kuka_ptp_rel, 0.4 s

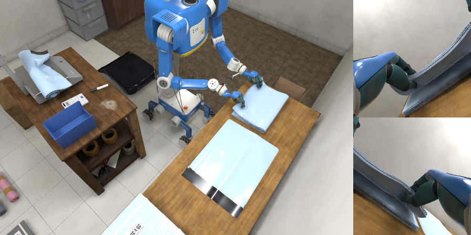R joints -1 13 -23 109 -44 -31 55, 596 -133 855, 74 1 -68, 68 0 74, 4, tips 27 30 125, 22 52 126, 7 45 124. L joints 5 15 -34 106 -54 -43 67, 595 79 856, 74 0 -67, -67 -1 -74, 5, tips 5 -31 124, 22 -47 124, 9 -55 128. Torso joints 604. Base. Camera 805 -1058 1967, -35 44 -83, 77 64 1

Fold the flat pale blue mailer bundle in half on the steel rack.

R: PTP_REL {A1 14.06, A2 4.91, A3 0.31, A4 1.93, A5 22.08, A6 -18.96, A7 -11.74}
R: GRIP(0.0)
L: PTP_REL {A1 12.31, A2 1.30, A3 3.73, A4 2.22, A5 23.94, A6 -13.73, A7 -16.16}
L: GRIP(0.0)
